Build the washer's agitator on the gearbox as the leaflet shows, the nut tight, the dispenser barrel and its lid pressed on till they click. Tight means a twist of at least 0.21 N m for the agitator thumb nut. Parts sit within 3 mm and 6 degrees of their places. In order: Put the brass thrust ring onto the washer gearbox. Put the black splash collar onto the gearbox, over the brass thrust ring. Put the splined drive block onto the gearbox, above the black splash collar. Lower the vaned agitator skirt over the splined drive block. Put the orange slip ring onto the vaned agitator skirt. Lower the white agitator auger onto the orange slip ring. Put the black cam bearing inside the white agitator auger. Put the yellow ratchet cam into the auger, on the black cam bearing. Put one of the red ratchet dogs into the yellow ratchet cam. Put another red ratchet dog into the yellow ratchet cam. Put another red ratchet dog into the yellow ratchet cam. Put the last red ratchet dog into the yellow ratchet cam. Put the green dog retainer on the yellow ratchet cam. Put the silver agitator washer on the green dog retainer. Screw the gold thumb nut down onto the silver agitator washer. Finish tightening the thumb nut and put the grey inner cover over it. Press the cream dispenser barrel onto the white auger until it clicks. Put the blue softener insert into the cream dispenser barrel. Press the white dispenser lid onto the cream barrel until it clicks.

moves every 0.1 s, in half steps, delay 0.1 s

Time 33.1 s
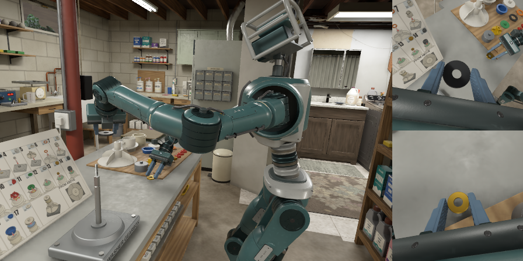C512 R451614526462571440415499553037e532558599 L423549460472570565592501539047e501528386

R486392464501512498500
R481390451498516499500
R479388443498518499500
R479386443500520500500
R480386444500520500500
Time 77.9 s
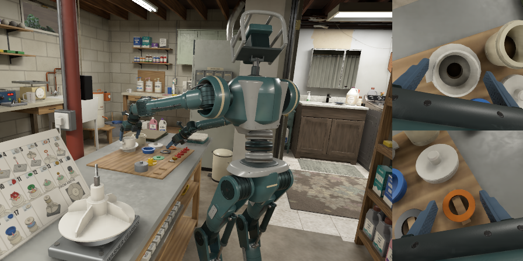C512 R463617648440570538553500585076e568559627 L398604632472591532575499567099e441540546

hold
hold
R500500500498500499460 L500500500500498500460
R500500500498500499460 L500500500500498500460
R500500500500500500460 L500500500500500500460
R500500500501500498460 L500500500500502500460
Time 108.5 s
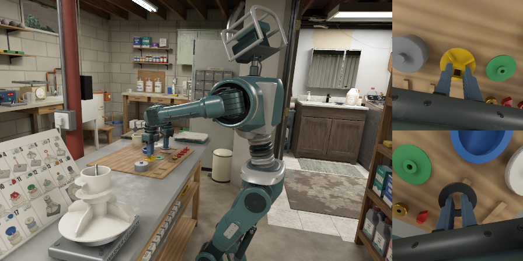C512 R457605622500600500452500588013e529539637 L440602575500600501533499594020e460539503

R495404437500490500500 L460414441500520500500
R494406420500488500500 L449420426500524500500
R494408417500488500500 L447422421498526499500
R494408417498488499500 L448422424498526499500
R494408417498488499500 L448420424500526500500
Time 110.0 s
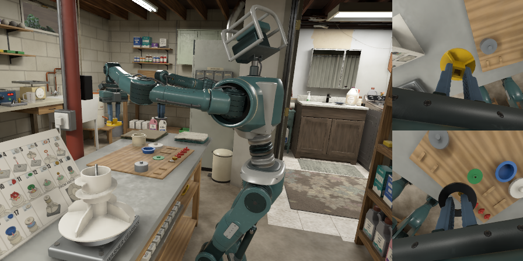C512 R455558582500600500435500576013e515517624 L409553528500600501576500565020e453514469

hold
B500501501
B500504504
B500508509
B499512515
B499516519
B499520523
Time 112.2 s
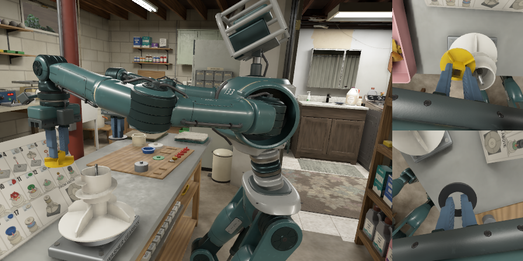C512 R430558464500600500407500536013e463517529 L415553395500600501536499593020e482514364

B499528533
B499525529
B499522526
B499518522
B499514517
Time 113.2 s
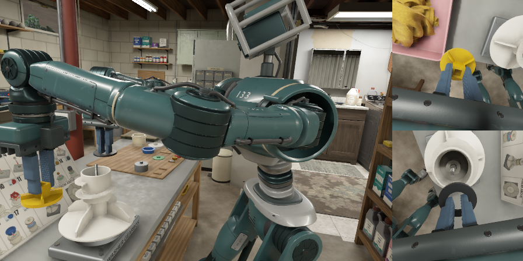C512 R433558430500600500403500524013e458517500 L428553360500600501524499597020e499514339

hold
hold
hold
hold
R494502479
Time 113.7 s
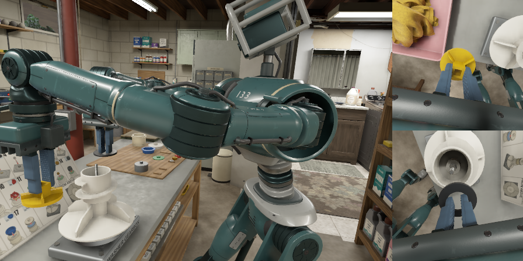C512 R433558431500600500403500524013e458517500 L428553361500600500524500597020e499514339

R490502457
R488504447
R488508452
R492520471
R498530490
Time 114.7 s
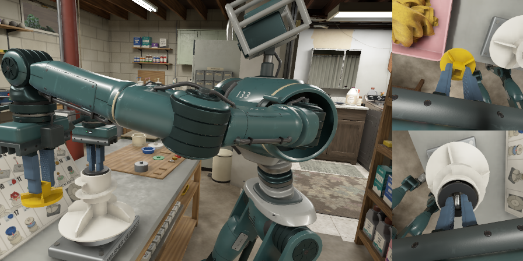C512 R430569419500600500403500524013e459521488 L428553361500600501524500597020e499514339

hold
hold
hold
R500518500
R500534500
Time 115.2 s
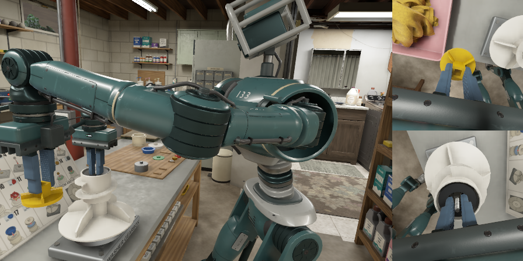C512 R431572419500600500403500524013e459522488 L428553361500600501524500597020e499514339

R500534500
R499526502
R502524501
R500520500
R500512500
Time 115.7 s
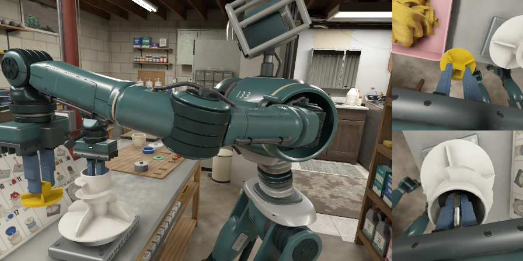C512 R431579419500600499403500524013e459526489 L428553361500600500524500597020e499514339

hold
hold
R500504500
R500502500502500501497
hold
hold
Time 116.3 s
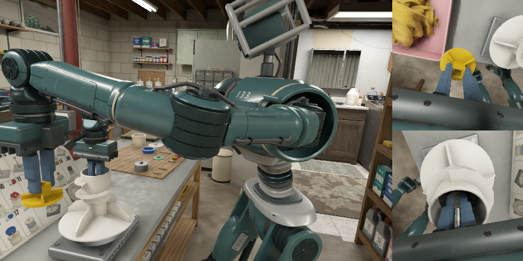C512 R431579420500600500403500524011e459526488 L428553361500600500524500597020e499514339

hold
R500498500
R500482500
R500458500
R500424500
R498400504499498502500 L503498504
R493400523499492502500 L507498521
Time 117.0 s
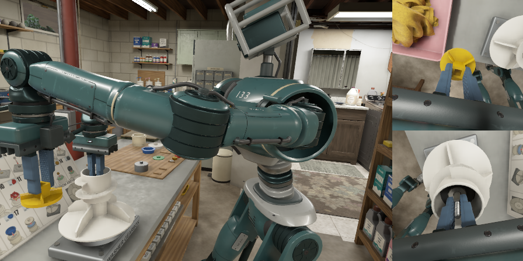C512 R430564420500600500403500523010e459519488 L428553361500600500524500597020e499514339

R488428552501482498510 L511500545
R479460585501472498500 L516502572
R473486607500464500500 L520500592
R470500617500460500500 L524500603
R470502617501460498500 L526500606
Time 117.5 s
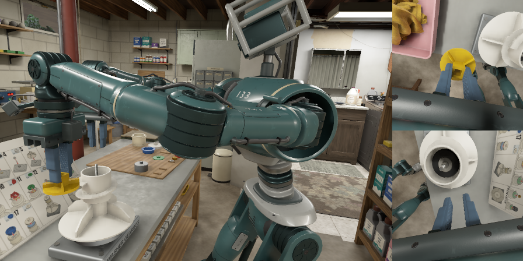C512 R425554440500600500400500499020e458515508 L432553378499600500524500597020e496515342

R471502615501460498500 L526500606
R471500615500460500500 L526500606
R472500613500462500500 L525500601498500499500
R474500605502464501500 L522500593
R478500583502470501500 L518500573
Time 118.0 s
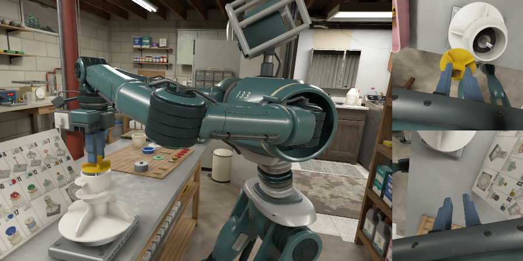C512 R417554471500600499407500463020e463516530 L439553407500600499524501597020e488514354

R486500557501480498500 L513500551
R493500528501490498500 L506500525
hold
hold
hold
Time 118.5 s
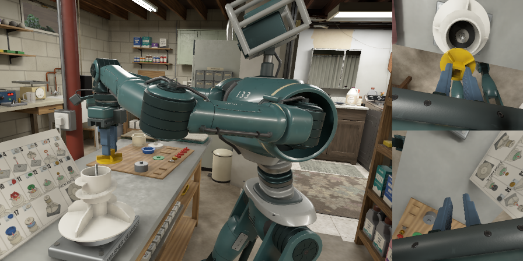C512 R415554482500600500413500451020e465517534 L441553416500600500524500597020e486514358

R500500500 L478500505
L456502512
L451506514
L459508511502498501500
L475512506
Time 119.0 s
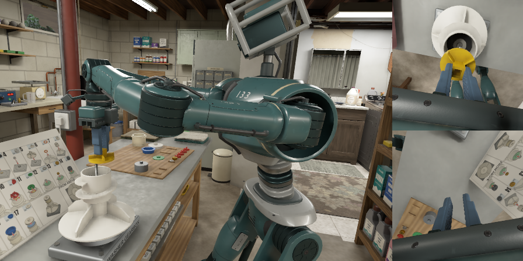C512 R415554482500600500413500451020e465517534 L432554419501600500523500597020e483514366

L490518502
L500530500
L502538501
L500542500
L500542500
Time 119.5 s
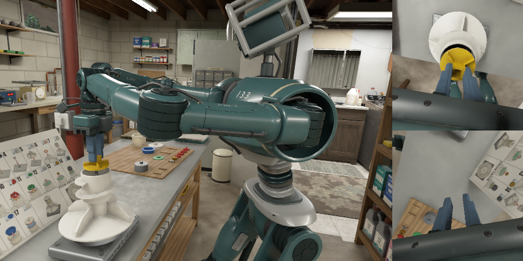C512 R415554482500600500413500451020e465517534 L431562419500600501523499597020e483518366

L500536500
L500528500
L500514500
hold
hold
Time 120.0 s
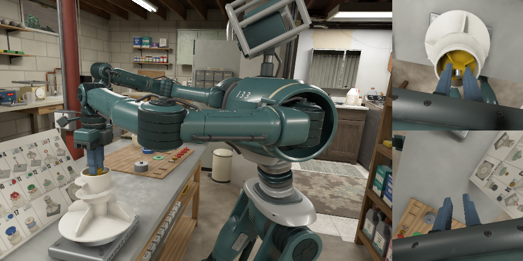C512 R415554482500600500413500451020e465517534 L430569419500600501523499597020e483521365

L500510500
L500522500
L500526500
L500522500
L500514500
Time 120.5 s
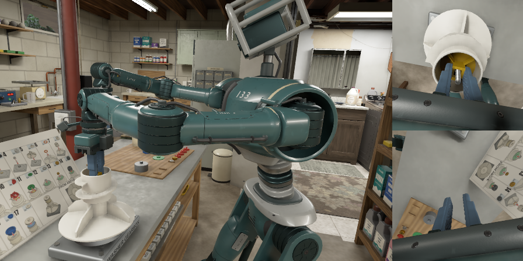C512 R415554482500600500413500451020e465517534 L430573419500600501523499597020e483524365

hold
hold
L500502500
L500500500500500500511
hold
hold
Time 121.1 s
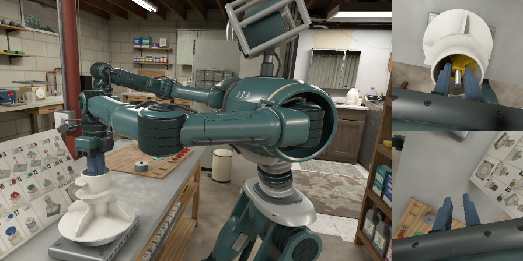C512 R415554482500600500413500451020e465517534 L430574419500600500523500597031e483524365

hold
L500496500
L500478500
L500454500500502500500
L500430500500508500500
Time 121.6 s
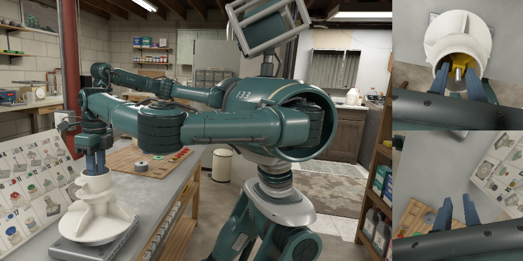C512 R415554482500600500413500451020e465517534 L430567419500600500524500597031e483521365

L500418500501516498489
L500438500500542500500
L500470500500568500500
L500486500500578500500
L500488500500576500500
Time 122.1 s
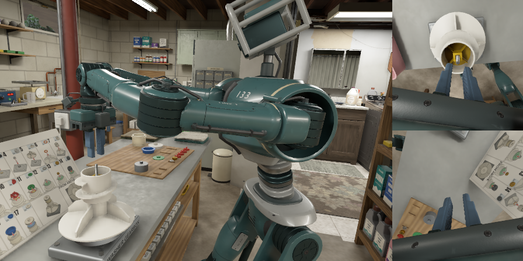C512 R415554482500600500413500451020e465517534 L430555419500600500569500572020e483514367

L500492500500562500500
L500496500500544500500
L500498500500524500500
hold
hold
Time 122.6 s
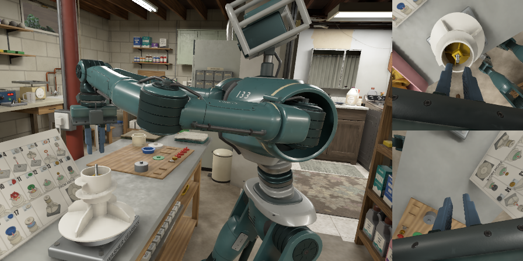C512 R415554482500600500413500451020e465517534 L431554419500600500587500550020e483514367

hold
B500498496
B501494490
B502489484
B502485477
B503482470
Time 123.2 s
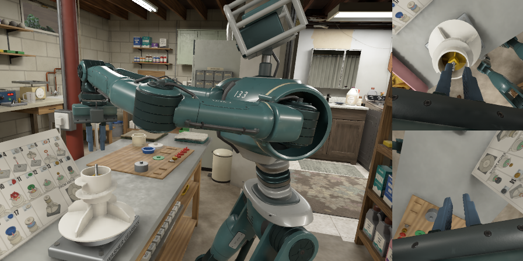C512 R415554492500600500410500456020e468517542 L428554429500600500589500546020e478514374

B503478464
B504475459
B504472454
B504469450
B504466447
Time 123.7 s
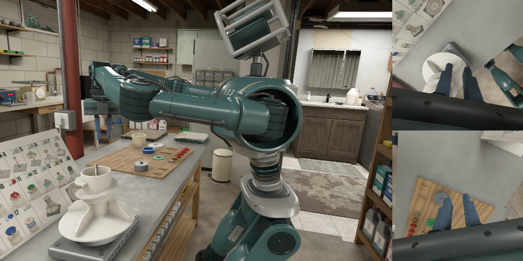C512 R420554529500600500404500471020e480517570 L422554464500600500595500531020e463514402

B504464443
B504464441
R500500500 B504463440
B505462439
B505462439
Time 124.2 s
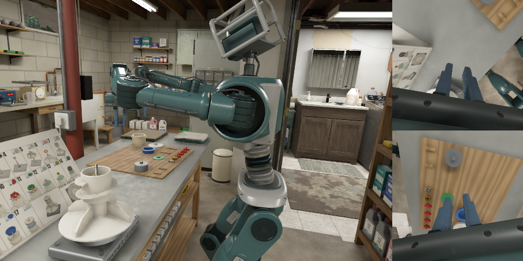C512 R439554583500600500400500495020e504517604 L425554520500600500600500507020e450514445

B504463439
B504464441
B504466444
B504468448
B504470451
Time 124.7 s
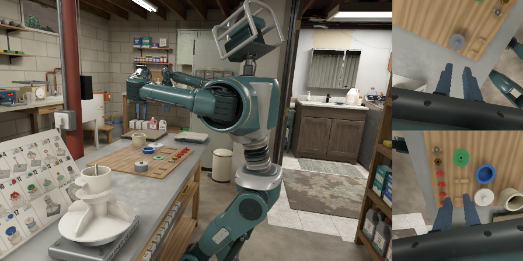C512 R463555621500600500401500515020e535517631 L438554561500600500599500487020e447514488

B504472455
B504475460
B503479467
B502483472
B502487478
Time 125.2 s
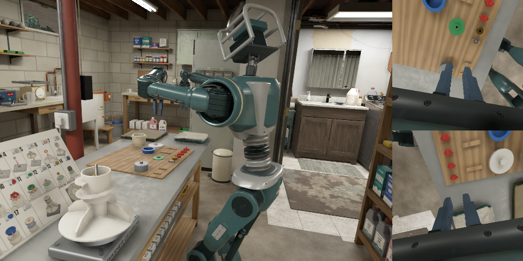C512 R487554646500600500405500530020e558517645 L453554592500600500596500472020e450514516

B502491485
B501495492
hold
hold
hold
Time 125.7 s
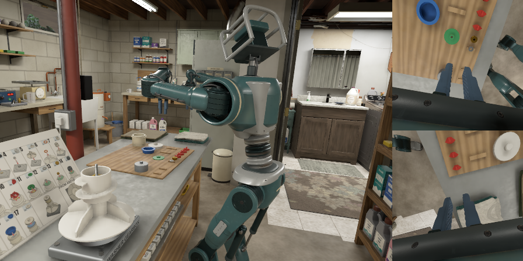C512 R491554649500600500405500532020e563517647 L455554595500600500595500470020e452514521

hold
hold
hold
hold
R499526497
R498556495
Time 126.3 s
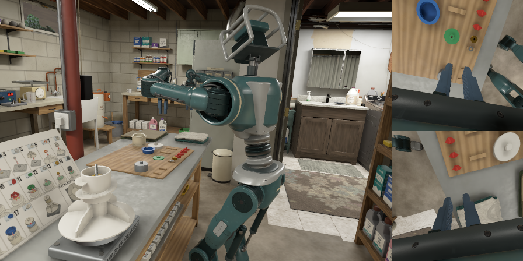C512 R490556649500600500405500532020e563518647 L455554595500600500595500470020e451514521

R498586490
R497604488
R498616486
R497618488
R497616488
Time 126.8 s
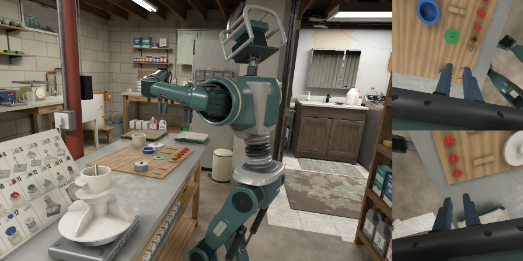C512 R490581646501600500405501532020e564530647 L455554596500600500595500470020e451514521

R498610490
R498588495
R501560498
R500530500
hold
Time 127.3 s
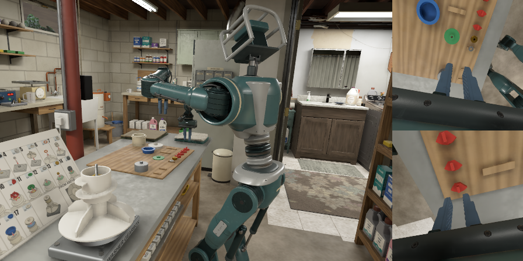C512 R490605645501600500405501532020e563539645 L455554596500600500595500470020e452514521

hold
hold
hold
R499518502502496501500
R499536502502494501500
R499544502
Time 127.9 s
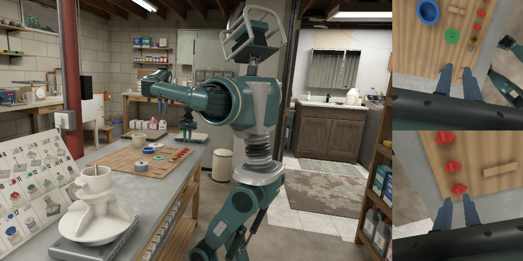C512 R489608645500600500405500530020e563541645 L455554595500600500595500470020e452514521

R499542502
R500534500
R501524498
R500512500
R500506500
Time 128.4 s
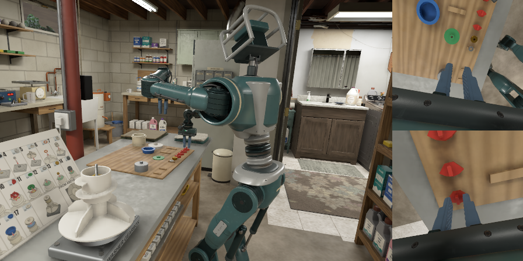C512 R489617645500600500405500530020e561544644 L455554596500600500595500470020e452514521

hold
R500500500
R500500500500500500480
hold
hold
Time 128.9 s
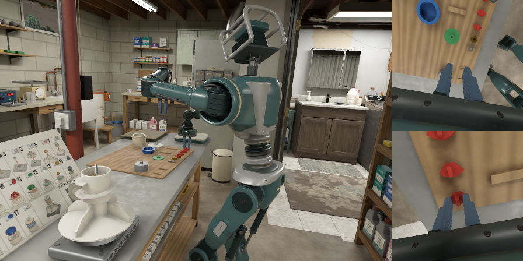C512 R489617645500600500405500530007e561544644 L455554596500600500595500470020e452514521

hold
hold
hold
R500496500 L502504501
R500476500 L511518505
R501452503 L521540512
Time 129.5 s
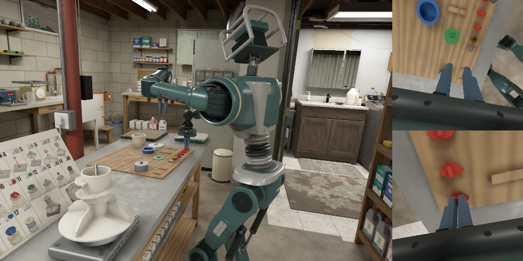C512 R489617645500600500405500530004e562543644 L455555596500600500595500470020e452515522

R505424509500494500500 L533562518
R512400517500486500500 L541580525
R522388528498474499500 L545590526
R531386542498464499500 L549594528
R535384548500458500500 L550594526
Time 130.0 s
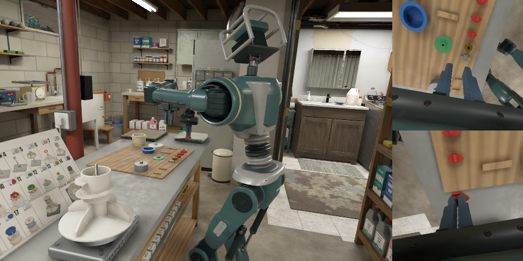C512 R494589651499600500401499511004e568531648 L467578603500600500595500470020e455525528

R535384546501458498500 L548594525500502500500
R534386545501460498500 L540594524
R530392543501462498500 L528590516
R525414536500468500500 L514574507
R517440524500478500500 L505550503
